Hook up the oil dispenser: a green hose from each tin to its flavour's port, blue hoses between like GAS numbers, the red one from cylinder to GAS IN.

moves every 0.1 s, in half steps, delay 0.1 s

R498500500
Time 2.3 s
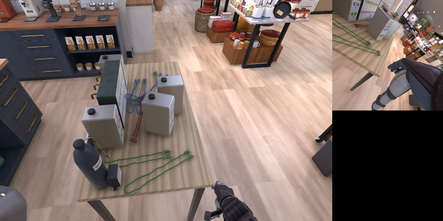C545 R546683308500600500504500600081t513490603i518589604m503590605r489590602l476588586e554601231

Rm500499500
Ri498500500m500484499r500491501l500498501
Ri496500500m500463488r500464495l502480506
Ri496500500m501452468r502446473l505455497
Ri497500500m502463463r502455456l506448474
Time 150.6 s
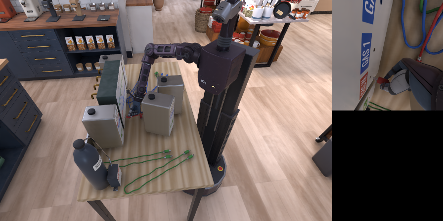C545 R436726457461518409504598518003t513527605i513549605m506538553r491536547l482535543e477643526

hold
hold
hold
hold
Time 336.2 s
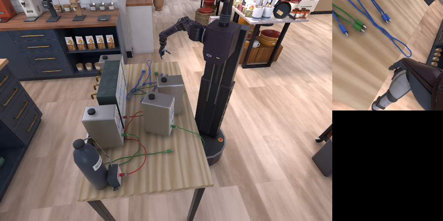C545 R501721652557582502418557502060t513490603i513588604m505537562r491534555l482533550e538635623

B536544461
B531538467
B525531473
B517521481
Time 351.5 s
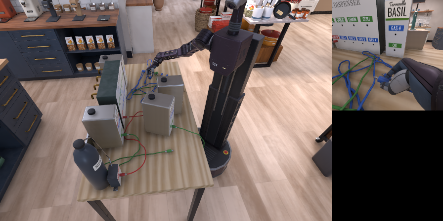C545 R464729576503576435400497492002t515529604i513551606m506537554r492534549l482534544e540670581

R502498498t500513495i503485494
hold
Rr500501499
hold
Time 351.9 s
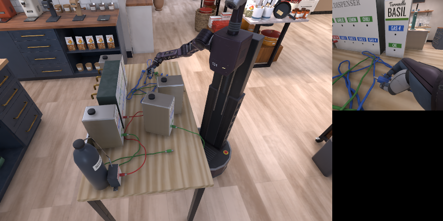C545 R464729576503575434400497492004t515528604i514551606m506538552r491535547l482535543e540670581

hold
hold
hold
hold
Rt502515495i501486495r500501500
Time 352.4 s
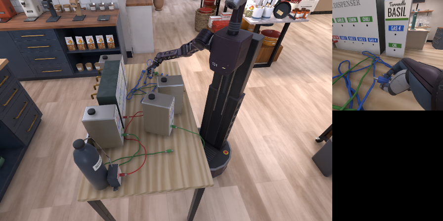C545 R464729576503575434400497492004t514528604i515551605m506538552r492535547l482535543e540670581

R501492496500502498500
R501480496498508490500e512482518
R505460495494516481500
R506436491488528472500t502516494i501484494
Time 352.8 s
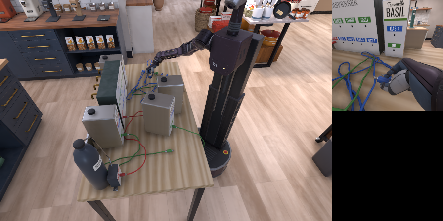C545 R465726575504575433400501495004t515528604i514551606m506538552r492536547l482535543e541669582

R507422482485534466500t503519493i502481492
R503420471487536462500t503522491i503478491
R493434454490534459500t503525489i505476489
R479460431497528462500t502527488i505473487
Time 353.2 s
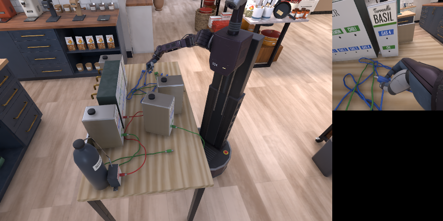C545 R466711572505568427405526517003t516529604i513551605m506538552r492536547l482535543e548656592

R469482412505524462500t503529485i506471484
R463494403509520464500
R462500397509520464500t502526488i505473487
R461502391509522462500t500519492i504479491l500501499
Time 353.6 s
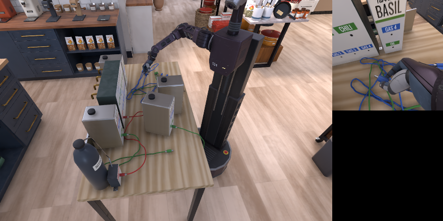C545 R459708555511568428419548532002t517530604i513551605m506538552r492536547l482535543e534637595

R461504391507526460500t499516494i503482493
R461506391503530461500t499513495i503485494e385472422
R464512397495536464500t499516494i503482493e401484421
R472522406486546470500t500519492i504479491
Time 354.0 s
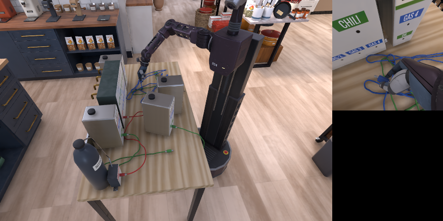C545 R451709533517566427442566547003t516529604i513552606m506538552r492536547l482536542e510626583

R476530415477554478500t501522491i505476490
R479536423471558485500t501525489i505474487
R479538425468560490500t501527487i506471485
R481540424466560494500t501529486i506470484
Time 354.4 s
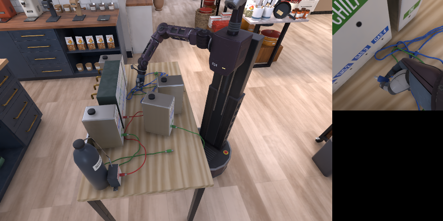C545 R445716516496551414472582550003t516529604i513551606m506538552r492536547l482536542e497627570

R481540422467560498500
R481538422467558500500
R477530431470548502500
R472522450480534502500
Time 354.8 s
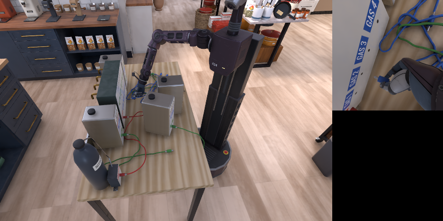C545 R440723500461531413491593537003t515530604i513551606m506538552r492536547l482536542e489632556

R472512473490520502500
R477502488
R485498497t501527487i505471486
Rt500519492i503479491
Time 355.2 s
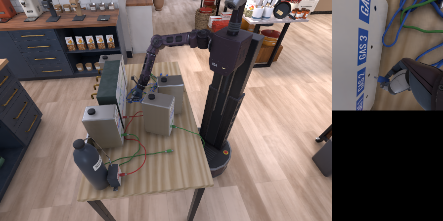C545 R434726495450524417495595531003t515530604i513551606m506538552r492536547l482536542e487638548

Rt499514495i502484494
Rt500514495
R504498497500502500500i498484494
hold
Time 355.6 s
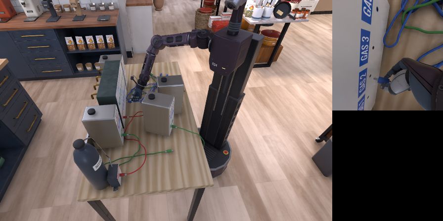C545 R433726495450524417495595531004t512528604i513551606m506538552r492536547l482536542e487638548

hold
hold
hold
hold
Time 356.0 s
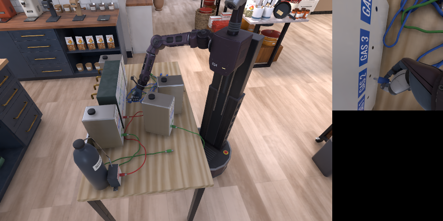C545 R433726495450524417495595531004t512528604i514551606m506538552r492536547l482536542e487638547

R498496498501500494500
R494494499501500485500
R492494500503500481500
R492492502503500481500
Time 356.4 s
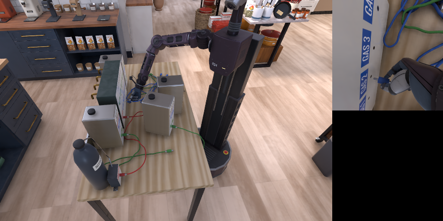C545 R432725495451528417501595531004t512528604i514551606m506538552r492536547l482536542e487639548

R496494501502500487500
hold
hold
hold
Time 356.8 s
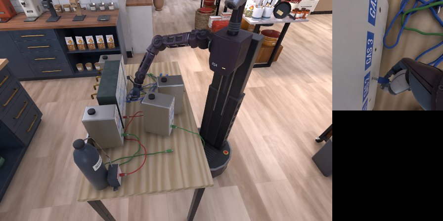C545 R431725495454532417508594532004t512528604i514551606m506538552r492536547l482536542e488640550

hold
hold
hold
hold
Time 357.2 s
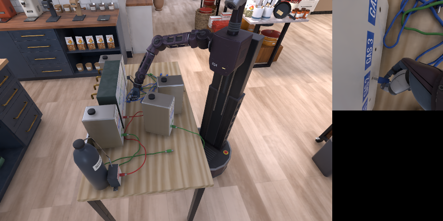C545 R431725495454532417508594532004t512528604i514551606m506538552r492536547l482536542e488640550

hold
R501498496500502500500
R497498496
R495498497
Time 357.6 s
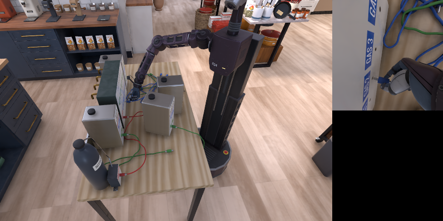C545 R431725495453532418508594532004t512528604i514551606m506538552r492536547l482536542e488640550

R494498499
R493498497
R493498497
R491496498t502516494i502482493
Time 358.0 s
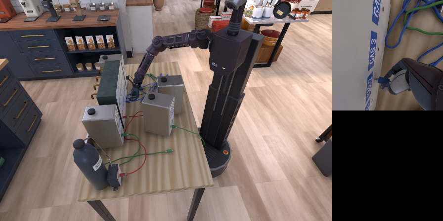C545 R429725495453532418508594532003t512529604i514552606m506538552r492536547l482536542e488641549

R489496496t503519493i503479492
Rt504522491i504476490
Rt505524490i505474488
Rt506526488i506471486
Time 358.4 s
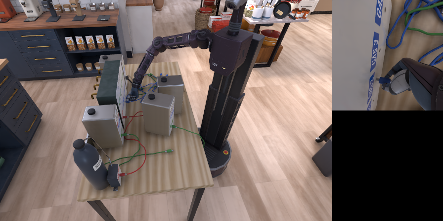C545 R428725495454533418508594532002t510530604i513552606m506538552r492536547l482536542e488642549

Rt506529486i506468483
hold
R499494494
R503492493
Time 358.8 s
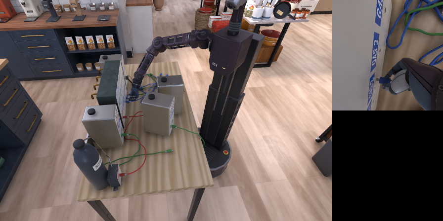C545 R428725495454533418509594532001t509531604i513552606m506538552r492536547l482536542e488642549

R503490493
R499492494
R495494493
R491494494
